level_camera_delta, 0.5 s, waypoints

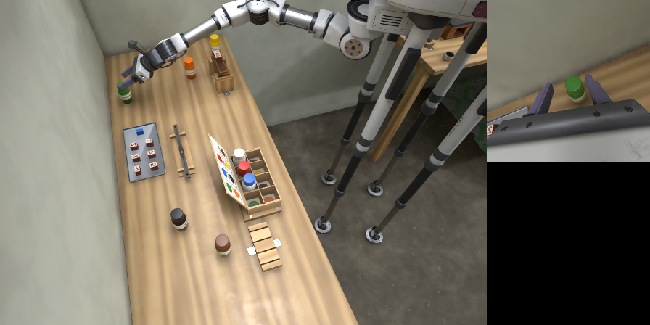R -466 843 967, -84 53 -9, -9 3 100, 62. Base. Camera 1755, 0 82 57, 100 0 0

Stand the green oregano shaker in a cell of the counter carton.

R494511504
